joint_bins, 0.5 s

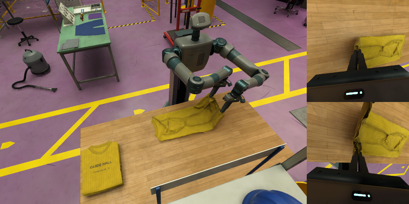R joints 95 0 -97 114 -83 97 111, 402 42 186, 1 -28 -96, 4 -96 28, 4. L joints 73 28 -68 106 -97 92 77, 580 41 193, 1 -28 -96, 4 -96 28, 4. Torso joints 734. Base. Camera 1205 -677 1248, -64 16 -75, 29 96 -4

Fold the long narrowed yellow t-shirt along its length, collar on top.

139 169 149 164 139 124 123 10 155 89 121 104 137 152 149 10 128 128 128 128
